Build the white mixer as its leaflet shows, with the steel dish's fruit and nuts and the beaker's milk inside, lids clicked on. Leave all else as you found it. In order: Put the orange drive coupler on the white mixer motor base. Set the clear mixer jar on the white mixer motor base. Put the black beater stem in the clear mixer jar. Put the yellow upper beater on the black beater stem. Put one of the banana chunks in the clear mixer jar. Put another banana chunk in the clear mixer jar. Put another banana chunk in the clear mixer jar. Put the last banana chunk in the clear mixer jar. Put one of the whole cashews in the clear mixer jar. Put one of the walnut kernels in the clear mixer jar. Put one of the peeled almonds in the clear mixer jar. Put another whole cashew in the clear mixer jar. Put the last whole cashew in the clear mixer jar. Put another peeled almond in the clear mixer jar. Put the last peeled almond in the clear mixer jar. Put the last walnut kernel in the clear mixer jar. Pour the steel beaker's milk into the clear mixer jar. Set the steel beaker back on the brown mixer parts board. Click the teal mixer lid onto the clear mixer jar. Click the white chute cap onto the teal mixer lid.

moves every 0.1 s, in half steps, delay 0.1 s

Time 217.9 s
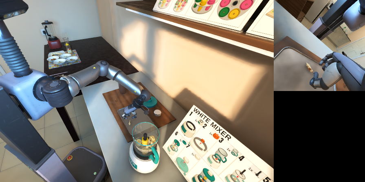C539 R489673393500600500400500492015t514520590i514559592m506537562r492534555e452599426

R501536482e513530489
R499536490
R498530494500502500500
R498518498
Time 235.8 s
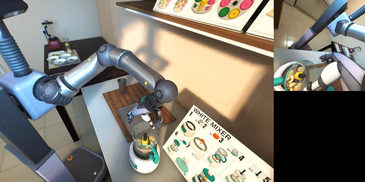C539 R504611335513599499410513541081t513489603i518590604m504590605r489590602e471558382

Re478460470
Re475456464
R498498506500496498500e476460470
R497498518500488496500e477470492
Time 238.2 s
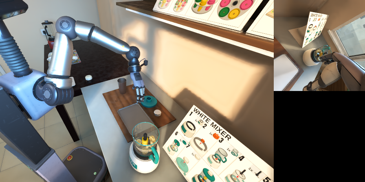C539 R501613387480598494554506416081t513489603i518590604m504590605r489590602e426537404

R489508565460396527500
R485510565455398530500
R481512565453400532500
R479514562449402534500
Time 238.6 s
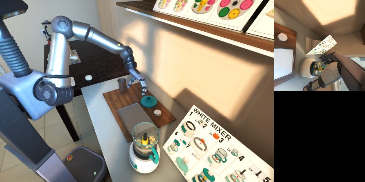C539 R500614395478590463589503454081t513489603i518590604m504590605r489590602e423538406

R477516562447404536500
R475518560443406537500e489506509
R473520558441408537500e504498498
R471522556439410539500e510498497
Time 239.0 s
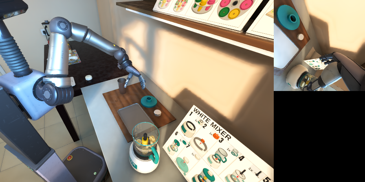C539 R497617405496567425597520512081t513489603i518590604m504590605r489590602e420539408

R468522554435414539500e508502503
R466524553433416539500
R464524551429418538500e511510511
R464526547425422538500e523510510
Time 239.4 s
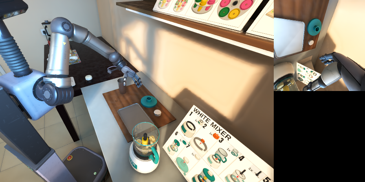C539 R493620414526537411574551543081t513489603i518590604m504590605r489590602e421540409

R462526545421424538500e523514514
R462528543419426537500
R461528541417428535500
R459530539415430533500
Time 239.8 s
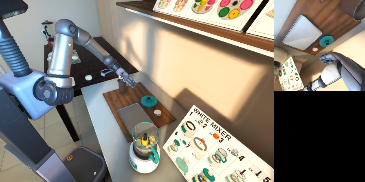C539 R489623421556510417545580540081t513489603i518590604m504590605r489590602e424542411

R457530537411434531500e510530531
R457530535407436531500e520532528
R457530535405438528500e518534530
R457530535405438528500e506536531
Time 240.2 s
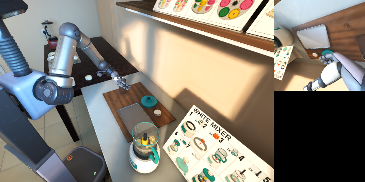C539 R482628429586487451515599500081t513489603i518590604m504590605r489590602e426548418

R453532534406440526500e514538529
R451532536404440524500e512540529
R451534540402442522500e506544531
R450534544400442520500e507550533
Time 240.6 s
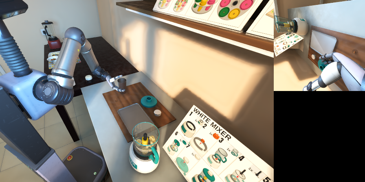C539 R475633436599486492509587451081t513489603i518590604m504590605r489590602e427555423

R448536548400444516500e503552532
R446538550403446512500e509558533
R445540554409450507500e499560534
R445540556417456503500e501566532
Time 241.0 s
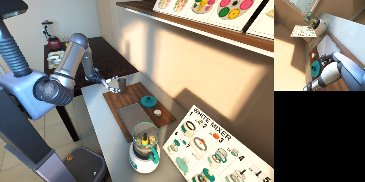C539 R467640446596501528524549416081t513489603i518590604m504590605r489590602e428564428

R449542556428464498500e491568531
R451542556438470497500e479568530
R459542555450478496500
R468542550464488497500
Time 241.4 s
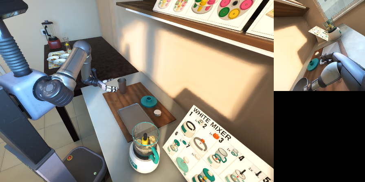C539 R459646455589515543540516410081t513489603i518590604m504590605r489590602e427572432

R481538541476494498500
R498534530488498499500
R507524519
R509514509
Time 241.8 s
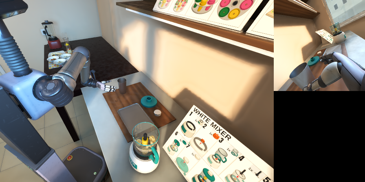C539 R455653462587522544545500411081t513489603i518590604m504590605r489590602e423581435

hold
hold
hold
hold
hold
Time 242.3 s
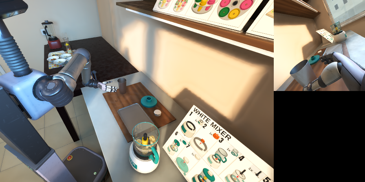C539 R457655463587522544545500411081t513489603i518590604m504590605r489590602e423583436

hold
R498500498
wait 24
R514502505
R529508512
R549512520
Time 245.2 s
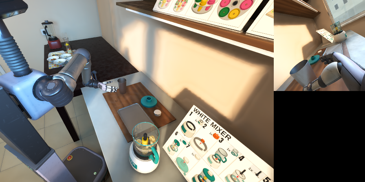C539 R459656464587522544545500411081t513489603i518590604m504590605r489590602e424584436

R562514527500502500500
R566512529e530526498
R560508529e530522496
R548504524
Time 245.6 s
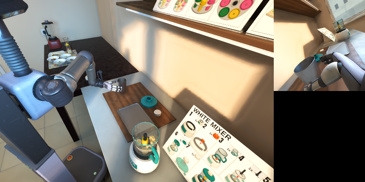C539 R469658469588522543544500410081t513489603i518590604m504590605r489590602e428588435

R537502519
R521500510
hold
hold
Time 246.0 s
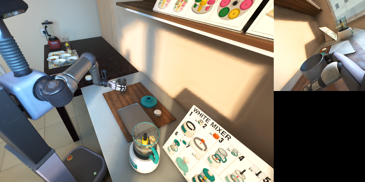C539 R474659471587522543544500410081t513489603i518590604m504590605r489590602e430590435

R500498500
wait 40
R498500500500498500500t500510501i500491501m500494500r500495500
R498500502500496500500
R498498502500494500500t500509501i500492501m500494500
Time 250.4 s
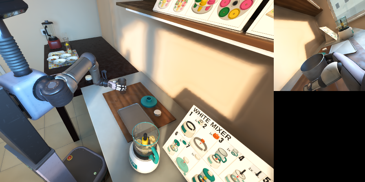C539 R474659471587522544545500411075t513497604i518582605m504585605r489586603e430589435

Rt500507500i500494500m500494500r500496500
R498498500500494500500t500507500i500494500m500495500r500496500
Rt500506500i500495500m500495500r500496500
R498498498500496500500t499500500i500494500m500495500r500496500
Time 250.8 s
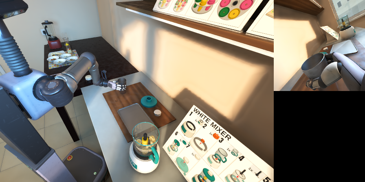C539 R474659472586522547548500412062t513503604i518576605m504580605r489582603e430589435

R498498498500496500500i500499500m500495500r500496500
R500498498500496500500m500495500r500496500
R498498498500496500500m500495500r500496500
Rt500502500i500499500m499500500r500495500
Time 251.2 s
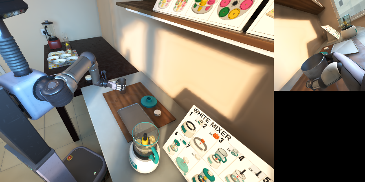C539 R474659472584522549550500413061t513501604i518575605m504574605r489577602e430588435

Rt501517500i500491500m500497500r500492500
Rt502531497i500483499m500493499
Rt503540492i499478497m500488498
Rt502538492
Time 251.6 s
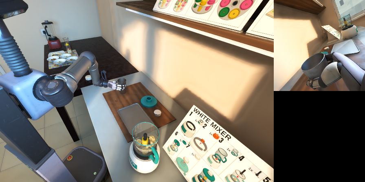C539 R474659472584522549550500414056t513505604i518573605m503573605r489574603e430588435

Rt502538491i499476497m500487498
R500492498i500476497r501494499
R500480498502498498500
R505464488502502498500
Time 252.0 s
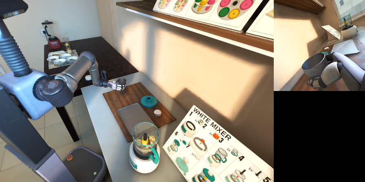C539 R474658471584522549551500414055t513506604i517573605m503573605r489574602e430587435

R512454471502508498500
R522448450500516500500
R534450429500524500500e534448479
R543454413500530500500e542452475
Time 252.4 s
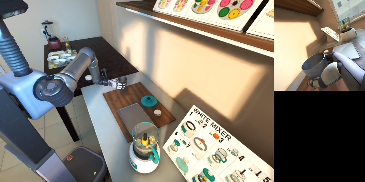C539 R477651465587521544545500411055t513506604i517573605m503573605r489574602e432579433

R550460406500536500500e548458472
R552464402500540500500e549464470
R552468400500542500500e551470468
R552470398500544500500
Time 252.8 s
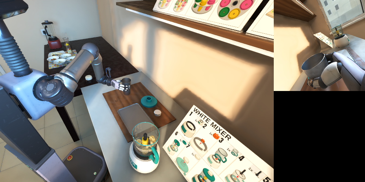C539 R485645450594522527528500404055t513506604i517573605m503573605r489574602e438574429

R552472398500546500500
R552472398500548500500
R552472400500550500500t501538492m501487498r500493500
R552472402500550500500e556486456
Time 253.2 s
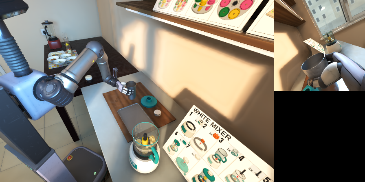C539 R496640430598522498498500400055t513506604i517573605m503573605r489574602e448568422

R552474404500550500500
R552474404500548500500
R554474404500550498500
R552472404500550498500
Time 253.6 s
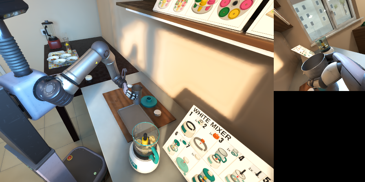C539 R505637414593522471470500405055t512506604i517573605m503573605r489574602e457567414

R554472402500550500500e551498446
R554472402500548500500e551500442
R556474400502548500500e547502444
R556474398500548500500e533506461
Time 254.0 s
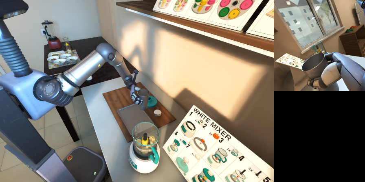C539 R514633396581522446445500417055t511506604i517573605m503573605r489574602e465567405

R556472398500546500500e531510462
R556472398500544500500
R556472398500542500500
R557472396500540500500
